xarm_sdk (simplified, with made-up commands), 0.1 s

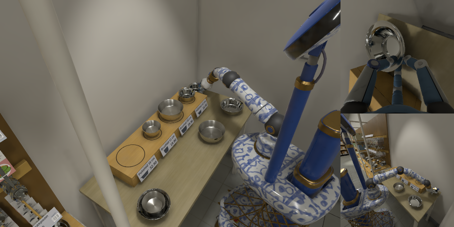R 780 -137 43, 56 11 -82, -81 -16 -57, 0, tips 0 -8 146, 6 5 145, -5 5 145. Camera -367 872 1107, 65 -41 -65, -57 -82 -5
arm.set_servo_cartesian([780.5, -137.4, 43.3, -145.3, -0.2, -78.9])
arm.set_gripper_position(0)
arm.move_thumb(0.0, -8.2, 146.4)
arm.move_index(6.4, 5.2, 144.8)
arm.move_middle(-4.8, 4.6, 145.3)

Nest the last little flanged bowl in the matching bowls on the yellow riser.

arm.set_servo_cartesian([780.6, -137.4, 56.0, -145.2, -0.2, -78.9])
arm.set_gripper_position(131)
arm.move_thumb(0.0, 15.1, 130.9)
arm.move_index(-17.6, -9.8, 124.8)
arm.move_middle(20.3, -11.4, 123.3)
